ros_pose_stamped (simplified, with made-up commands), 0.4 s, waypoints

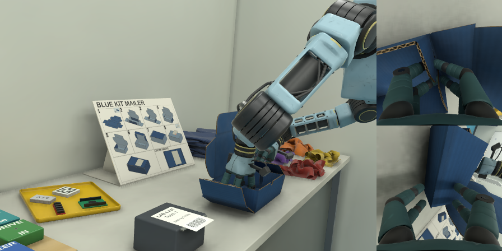R 440 -95 67, -3 87 -50, -29 47 83, 54, tips 19 -35 131, 19 35 131, -19 35 131, -19 -35 131. L 361 157 31, 13 2 -99, 11 99 3, 0, tips 19 -4 123, 19 -17 130, -19 -7 126, -19 8 127. Base. Camera -199 1068 392, 63 -76 -15, -76 -64 6
right_pose: {position: {x: 0.4400, y: -0.0954, z: 0.0674}, orientation: {x: -0.135, y: 0.855, z: 0.497, w: 0.061}}
right_gripper: {position: 0.0538}
right_thumb: {thumb_x: 0.0185, thumb_y: -0.0351, thumb_z: 0.1308}
right_index: {index_x: 0.0186, index_y: 0.0349, index_z: 0.1313}
right_middle: {middle_x: -0.0186, middle_y: 0.0350, middle_z: 0.1309}
right_ring: {ring_x: -0.0186, ring_y: -0.0352, ring_z: 0.1312}
left_pose: {position: {x: 0.3606, y: 0.1568, z: 0.0308}, orientation: {x: 0.056, y: 0.996, z: 0.011, w: 0.063}}
left_gripper: {position: 0.0000}
left_thumb: {thumb_x: 0.0190, thumb_y: -0.0043, thumb_z: 0.1228}
left_index: {index_x: 0.0186, index_y: -0.0175, index_z: 0.1295}
left_middle: {middle_x: -0.0186, middle_y: -0.0065, middle_z: 0.1263}
left_ring: {ring_x: -0.0186, ring_y: 0.0078, ring_z: 0.1268}
base: {forward: 0.0000, left: 0.0000, turn_left: 0.000}

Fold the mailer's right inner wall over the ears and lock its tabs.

right_pose: {position: {x: 0.4362, y: -0.0752, z: 0.0730}, orientation: {x: -0.132, y: 0.898, z: 0.412, w: 0.079}}
right_gripper: {position: 0.0549}
right_thumb: {thumb_x: 0.0185, thumb_y: -0.0352, thumb_z: 0.1308}
right_index: {index_x: 0.0186, index_y: 0.0361, index_z: 0.1302}
right_middle: {middle_x: -0.0186, middle_y: 0.0353, middle_z: 0.1310}
right_ring: {ring_x: -0.0186, ring_y: -0.0358, ring_z: 0.1315}
left_pose: {position: {x: 0.3599, y: 0.1574, z: 0.0278}, orientation: {x: 0.057, y: 0.996, z: 0.015, w: 0.063}}
left_thumb: {thumb_x: 0.0187, thumb_y: -0.0184, thumb_z: 0.1116}
left_index: {index_x: 0.0186, index_y: 0.0022, index_z: 0.1221}
left_middle: {middle_x: -0.0186, middle_y: 0.0053, middle_z: 0.1200}
left_ring: {ring_x: -0.0186, ring_y: -0.0051, ring_z: 0.1202}
